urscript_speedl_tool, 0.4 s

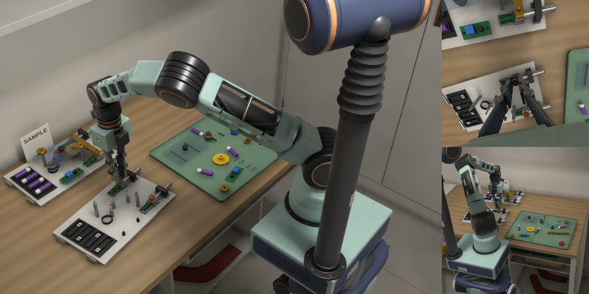R -293 1004 1083, 0 100 0, 58 0 81, 17. Base. Camera 1068, 0 64 77, 100 0 0

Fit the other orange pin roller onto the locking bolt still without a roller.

speedl(in_tool([-0.001, 0.000, 0.022, 0.00, 0.00, 0.00]), a=5)
rq_move(238)
set_base([0.000, 0.000, 0.000])
